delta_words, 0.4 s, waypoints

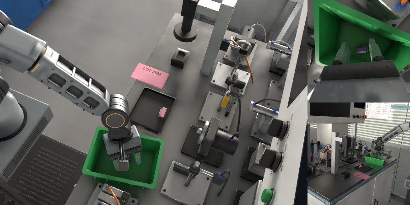R -31 838 319, 15 93 -34, -94 4 -33, 52. Camera 1769, 5 85 53, 100 -6 0

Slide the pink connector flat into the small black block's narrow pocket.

R right 21 up 58 away 39 tipnear 12 ccw 9 tipright 8
